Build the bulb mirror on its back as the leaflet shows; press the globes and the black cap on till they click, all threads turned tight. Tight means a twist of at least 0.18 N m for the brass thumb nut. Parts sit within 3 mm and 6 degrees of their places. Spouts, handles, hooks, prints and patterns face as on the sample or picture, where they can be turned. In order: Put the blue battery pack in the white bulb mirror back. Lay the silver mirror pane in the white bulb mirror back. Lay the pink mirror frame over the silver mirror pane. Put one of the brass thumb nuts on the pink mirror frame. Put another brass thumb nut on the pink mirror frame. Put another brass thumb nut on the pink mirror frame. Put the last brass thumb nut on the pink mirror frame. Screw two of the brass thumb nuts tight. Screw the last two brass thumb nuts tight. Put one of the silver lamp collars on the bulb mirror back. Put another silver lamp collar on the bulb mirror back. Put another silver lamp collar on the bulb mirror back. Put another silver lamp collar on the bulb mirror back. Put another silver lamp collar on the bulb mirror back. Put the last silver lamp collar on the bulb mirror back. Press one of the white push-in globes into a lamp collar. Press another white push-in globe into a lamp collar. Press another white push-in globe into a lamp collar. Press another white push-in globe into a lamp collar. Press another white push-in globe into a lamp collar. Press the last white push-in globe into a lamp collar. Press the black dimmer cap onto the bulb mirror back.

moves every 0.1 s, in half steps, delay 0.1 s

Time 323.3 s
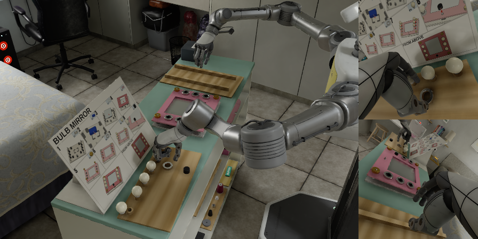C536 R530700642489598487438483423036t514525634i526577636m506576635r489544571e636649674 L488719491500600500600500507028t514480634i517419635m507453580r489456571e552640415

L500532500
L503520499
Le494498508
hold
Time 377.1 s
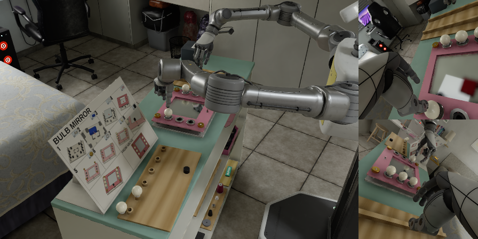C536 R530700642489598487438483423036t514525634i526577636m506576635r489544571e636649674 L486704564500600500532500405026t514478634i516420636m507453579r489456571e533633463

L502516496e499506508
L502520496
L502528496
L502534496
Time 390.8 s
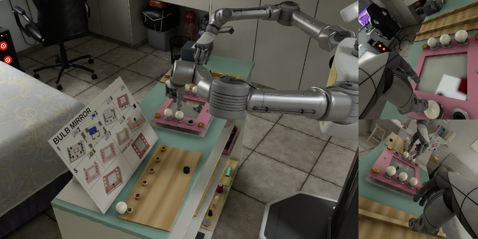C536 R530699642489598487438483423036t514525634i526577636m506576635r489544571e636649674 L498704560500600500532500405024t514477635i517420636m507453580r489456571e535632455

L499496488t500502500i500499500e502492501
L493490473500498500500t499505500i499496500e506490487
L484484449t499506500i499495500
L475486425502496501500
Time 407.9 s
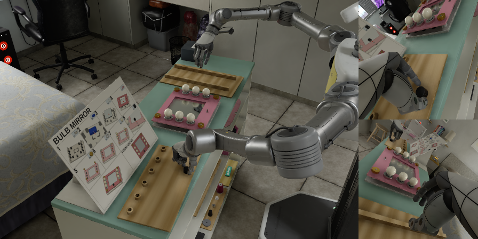C536 R530700642489598487438483423036t514525634i526577636m506576635r489544571e636650673 L506725485500600500548500412016t515472634i516428635m507453580r489457571e567634401

L502498501t500497500i500505500
Lt500496500i500505500
Li501505500
Lt500496499i501505498
Lt501491498i502510497m500500497r500499497
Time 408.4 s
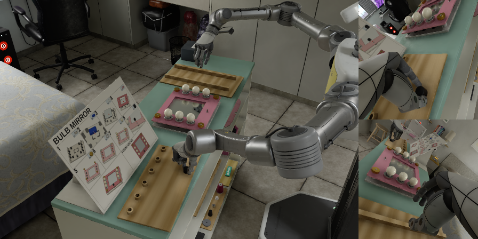C536 R530700642489598487438483423036t514525634i526577636m506576635r489544571e636650673 L506725485500600500548500412011t515470634i516432636m507453580r489457571e567634401

Lt501486496i502513495r500500497
L502496501t501486496m500500496r500500497
L503478503t501485496i501513496m500500497r500500497
L507458510t501485496m500500497r500500497e499482506
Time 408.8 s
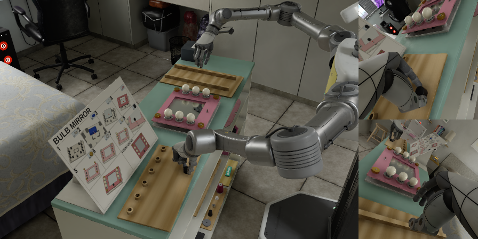C536 R530700642489598487438483423036t514525634i526577636m506576635r489544571e636650673 L506725485500600500548500412009t515469634i517434635m507453577r489456568e567634401

L513446534500504500500t501486496m500500497r500500497
L520446562500506500500t501486496i502514496m500500497r500499497
L526454584500506500500t501486496m500500497r500499497
L529464596500506500500t501486496m500500497r500499497
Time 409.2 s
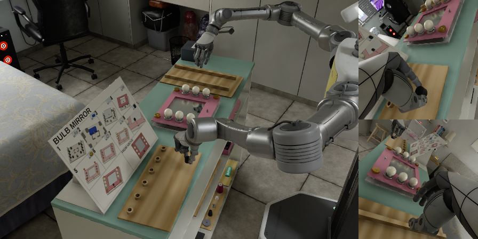C536 R530699642489598487438483423036t514525634i526577636m506576635r489544571e636649673 L508715491500600500546500411009t515468634i517434635m507453573r489456564e566631403

L531472602500506500500t501486496m500500497
L533478603500506500500t501486496m500500497r500499498e445506554
L533484603502506501500t501486496m500499498e443506562
L533486603502506501500t501486496m500499498r500499499
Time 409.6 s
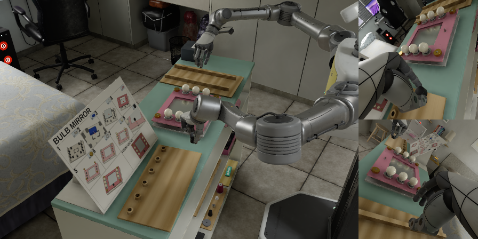C536 R530700642489598487438483423036t514525634i526577636m506576635r489544571e636649673 L514709512500600499543499410009t515468634i517434636m507453569r489455561e557631411

L533490603t501486496
L533492603500506500500t501486496
L533494603502506501500t501486496
L533496603502506501500t501486496e452514588
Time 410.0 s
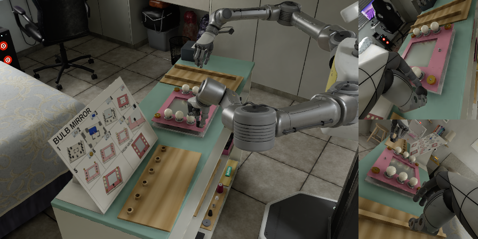C536 R530700642489598487438483423036t514525634i526577636m506576635r489544571e636649673 L520707534500600499539499408009t515468634i517434636m507452568r489454560e546634426

L533500603502506501500t501486496
L533500603502506501500t501486496
L532506595500506500500t501486496
L528510585t501486496
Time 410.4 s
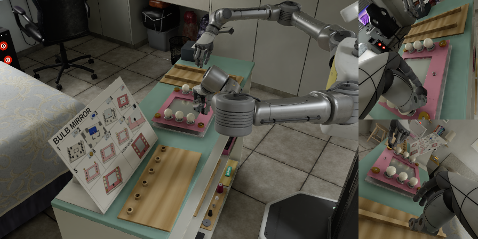C536 R530700642489598487438483423036t514525634i526577636m506576635r489544571e636649674 L527707556500600500535500406009t515468634i517434636m507452568r489454560e536637445

L519518559502504501500t501486496
L512522532t501487496
L505516509t501487496
L502506501t501487496
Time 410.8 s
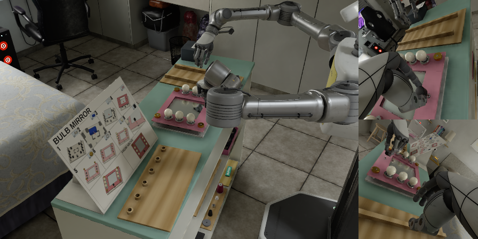C536 R530700642489598487438483423036t514525634i526577636m506576635r489544571e636649674 L531711569500600499532499405009t515468634i517434636m507452568r489454560e532642458

Lt501486496
Lt501486496
Lt501486497
Lt501486497
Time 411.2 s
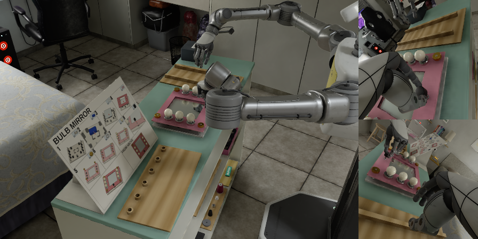C536 R530700642489598487438483423036t514525634i526577636m506576635r489544571e636649674 L531712570500600500532500405010t515468634i517434636m507452567r489454560e532643458

L502498495t501486496
L501498494t501486496
Lt501486496
Lt501486496
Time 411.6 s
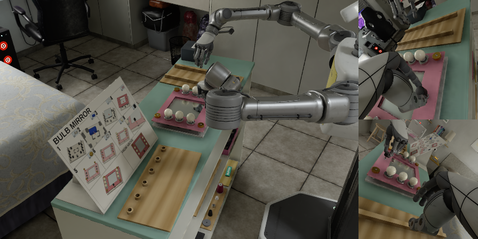C536 R530700642489598487438483423036t514525634i526577636m506576635r489544571e636649674 L531712569500600500532500405009t515468634i517434636m507452567r489454560e532643458

Lt501486496
Lt501486496
L501502498t501487496e499496502
L502508496t501487496
L503514497t501486496
L503520499t500486496
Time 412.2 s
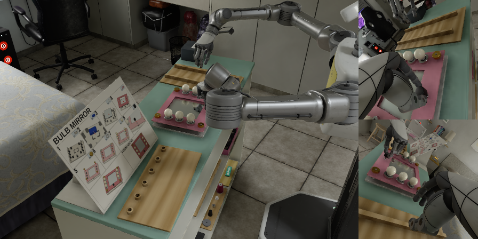C536 R530700642489598487438483423036t514525634i526577636m506576635r489544571e636649674 L531713569500600500532500405010t515468634i517434636m507452567r489454560e532643458

L501518498t500486496
Lt500486496
Lt500486496
Lt500486496
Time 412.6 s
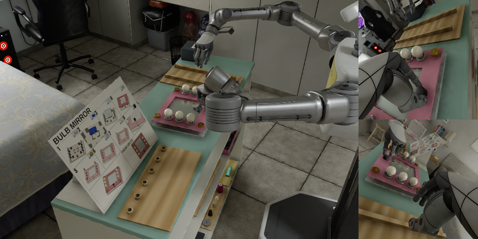C536 R530700642489598487438483423036t514525634i526577636m506576635r489544571e636649674 L531716569500600500532500405010t515468634i517434636m507452567r489454560e532646458

Lt500486496
Lt500493499i501507498
Lt500499500i500500501
L501498498500502500500t500501500i500499500
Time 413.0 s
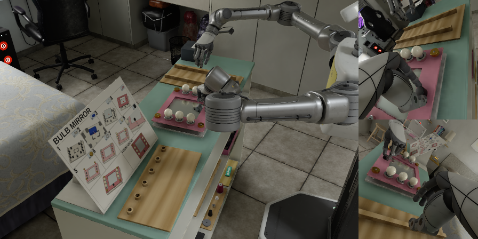C536 R530700642489598487438483423036t514525634i526577636m506576635r489544571e636649674 L531716569500600500532500405010t515469634i517434636m507452567r489454560e532646458

hold
L501500498t500501499i500499499
L501500498500502500500
L503496499500500500500t499504500i499495500m500500501r500500501
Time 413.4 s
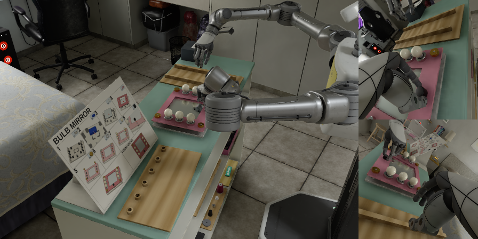C536 R530700642489598487438483423036t514525634i526577636m506576635r489544571e636649674 L531716569500600500531500405013t515471634i517432636m507452567r489454560e532645458

L503488499t499506500i500493500m500500502r500502505
L502478501500498500500t499504501m500501507r500503507
L498470505t500501501i500497500r500502507
L494474517t500498500m499500507r500501506
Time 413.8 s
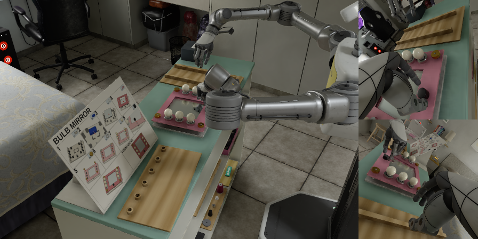C536 R530700642489598487438483423036t514525634i526577636m506576635r489544571e636649674 L531713570500600500532500405021t514476634i516425636m507453572r489456566e532644459

L490486531m499500506r500500504
L490498531m499500505
L495506515
L501510503m500500502
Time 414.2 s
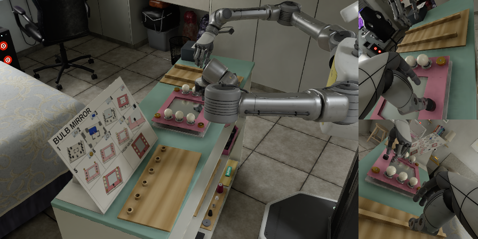C536 R530700642489598487438483423036t514525634i526577636m506576635r489544571e636649674 L529711576500600499532499405019t515474634i516425636m506453579r489457571e532642464

L502514496
L502516496
L502518496
L500522496t500500501
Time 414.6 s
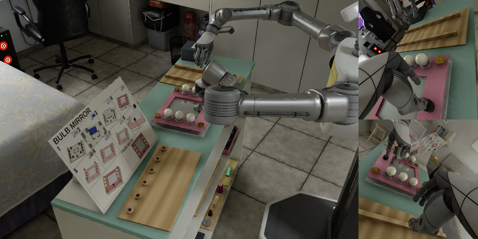C536 R530699642489598487438483423036t514525634i526577636m506576635r489544571e636649674 L529713576500600500532500405018t515473633i516425636m507453580r489457571e531643464

L500526496
L500530496t500501501
hold
L499526497
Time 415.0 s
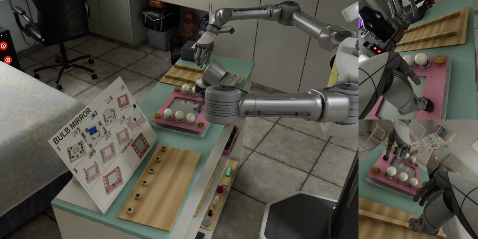C536 R530699642488598487438482423036t514525634i526577636m506576635r489544571e636649673 L529713576500600499532499405017t515472633i516425636m507453580r489457571e531644465

L499514497t500502502
L500502496e501504494
L500494496e500498489
L500490496t500502501e501498494
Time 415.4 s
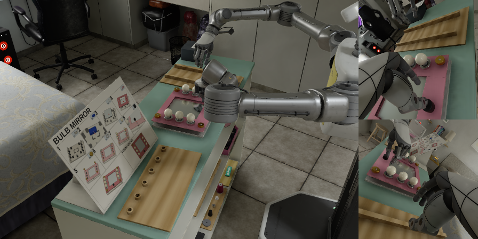C536 R530700642489598487438483423036t514525634i526577636m506576635r489544571e636650673 L529713576501600498532498405018t515472635i516425636m507453580r489457571e531643465

Le500500496
Lt500500499
L503496497
Lt500499499
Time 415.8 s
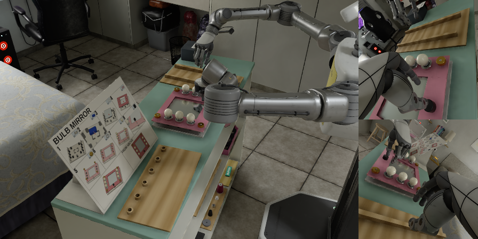C536 R530700642489598487438483423036t514525634i526577636m506576635r489544571e636649674 L529712576500600499532499405019t514474635i516425636m507453580r489457571e531642464

L502488496t500501500i500499500
L500468496t499505500i500495500
L494446484t499508500i500492500
L484430467500502500500t498511500i500490500
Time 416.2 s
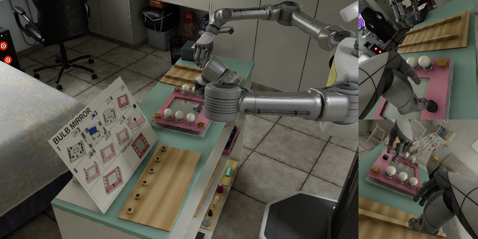C536 R530700642489598487438483423036t514525634i526577636m506576635r489544571e636649674 L528708575500600500532500405023t514476634i516422636m507453580r489457571e532640464

L472430446500504500500t498511500i500489500
L460440427500506500500t498511500i500489500e524448432
L453454415t498511500i500489500e528458429
L449464409500504500500t499509499i500491499e528472427
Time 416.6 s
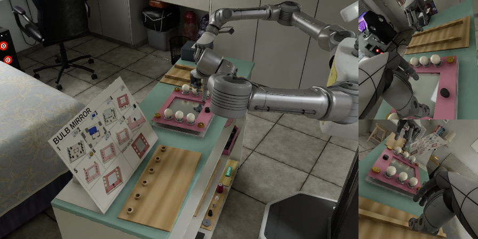C536 R530700642489598487438482423036t514525634i526577636m506576635r489544571e636649674 L522695563500600500529500404043t512489634i516408636m507453580r489457571e535630453

L448472406500504500500e529482430
L449478404500506500500i500498500e529488436
L450484407t500501500e527492444
L452488412498504499500
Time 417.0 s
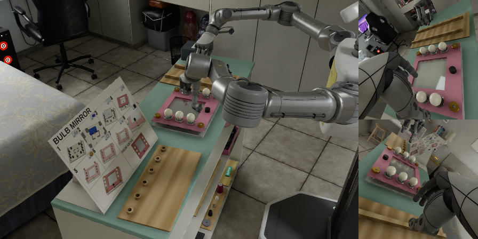C536 R530700642489598487438483423036t514525634i526577636m506576635r489544571e636649674 L510689544500600501526501403053t511496634i516401635m507453580r489457571e542625437

L459494425498504499500
L471496443
L483498466
L494498484
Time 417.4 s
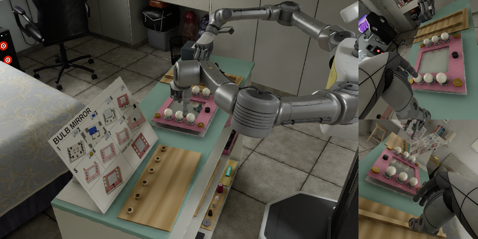C536 R530700642489598487438483423036t514525634i526577636m506576635r489544571e636649674 L503688530500600501524501403053t511497634i516401636m507453580r489457571e547625428

hold
hold
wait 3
L502500501
hold
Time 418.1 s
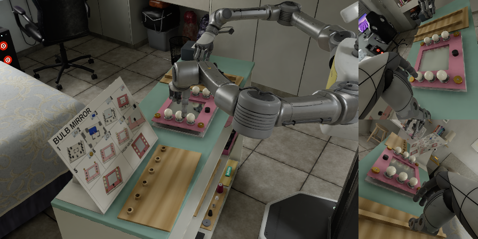C536 R530700642489598487438483423036t514525634i526577636m506576635r489544571e636649674 L502688529500600500524500403053t511497634i516401636m507453580r489457571e547625427

L502498501
hold
hold
hold
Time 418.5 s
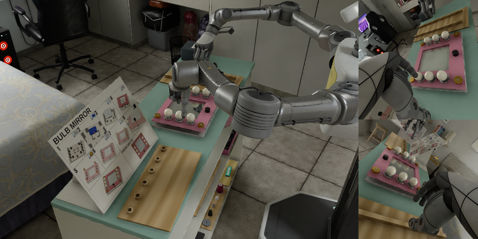C536 R530700642489598487438483423036t514525634i526577636m506576635r489544571e636649674 L502688529500600500524500403053t511497634i516401636m507453580r489457571e547625427

hold
hold
hold
hold
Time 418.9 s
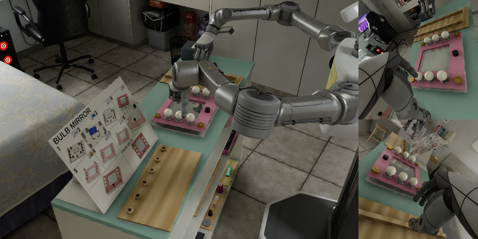C536 R530700642489598487438483423036t514525634i526577636m506576635r489544571e636649674 L502688529500600500524500403053t511497634i516401636m507453580r489457571e547625427

done
